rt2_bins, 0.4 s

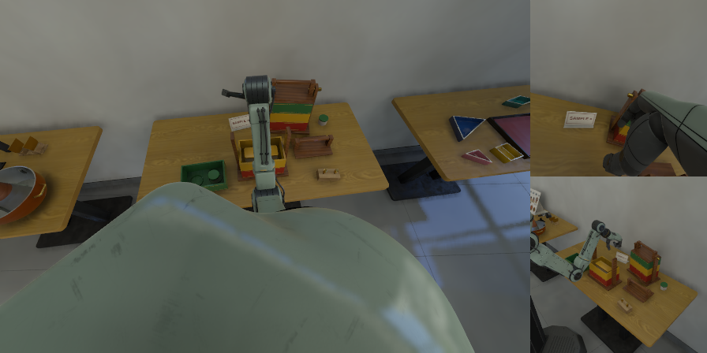R 469 468 994, -4 18 -98, 88 48 6, 38, tips 19 17 149, 19 96 150, 8 52 89, -14 48 80. Head 43 63. Camera 77 44 1528, 34 31 -89, 68 -73 0

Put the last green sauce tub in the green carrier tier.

0 185 83 104 139 133 103 171 128 128 128 128 128 128 128 128 128 128 128 128 128 128
